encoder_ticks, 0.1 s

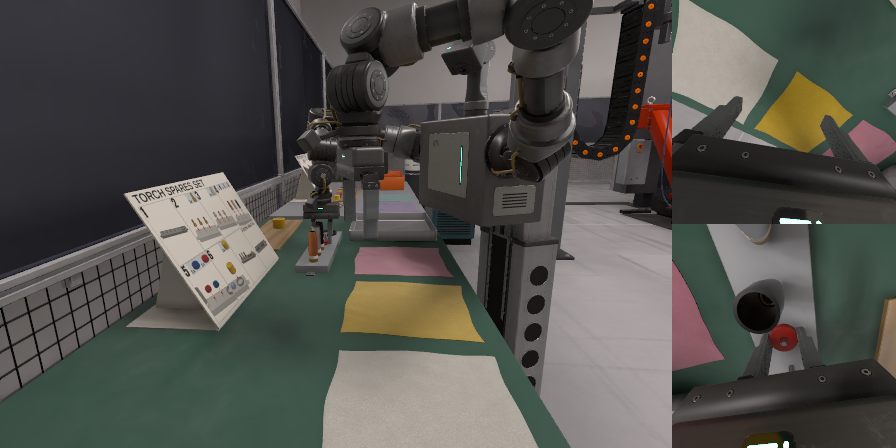R joints 107 23 -114 115 -68 7 -71, 467 -163 36, 0 1 -100, 95 -32 0, 35. L joints -40 139 44 101 -74 33 140, 504 384 216, 0 0 -100, 0 -100 0, 110. Torso joints 675. Base. Camera 667 945 349, -21 -95 -23, -97 22 -3
3263,2309,756,3358,1277,2128,1238,35,1588,3634,2553,3199,1202,2423,3644,110,675,0,0,2048

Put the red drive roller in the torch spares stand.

3263,2311,755,3359,1277,2128,1237,50,1588,3634,2553,3199,1202,2423,3644,110,675,0,0,2048
